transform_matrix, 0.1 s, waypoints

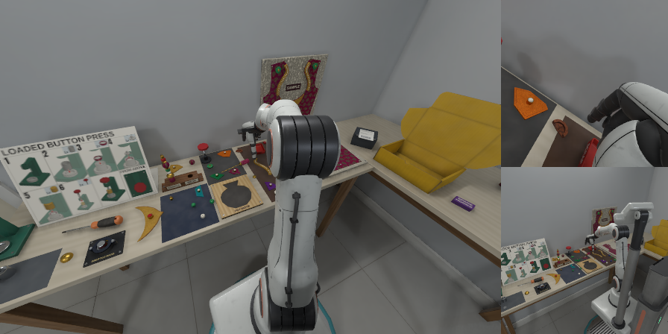R 697 -221 68, 11 -1 -99, 99 -10 11, 91, tips 21 -9 176, 21 145 177, 9 62 106, -14 57 94, -30 56 85. Base. Camera 16 117 595, 67 -34 -66, -45 -89 0
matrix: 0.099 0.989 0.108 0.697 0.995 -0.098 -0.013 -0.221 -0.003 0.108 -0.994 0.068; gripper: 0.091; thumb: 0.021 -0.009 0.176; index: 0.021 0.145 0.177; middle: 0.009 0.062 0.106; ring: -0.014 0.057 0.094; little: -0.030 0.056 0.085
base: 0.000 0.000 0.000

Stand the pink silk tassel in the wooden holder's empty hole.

matrix: 0.091 0.990 0.104 0.692 0.996 -0.090 -0.013 -0.216 -0.004 0.104 -0.995 0.069; gripper: 0.064; thumb: 0.021 0.012 0.176; index: 0.021 0.126 0.178; middle: 0.009 0.062 0.105; little: -0.030 0.055 0.085
base: 0.000 -0.001 0.000
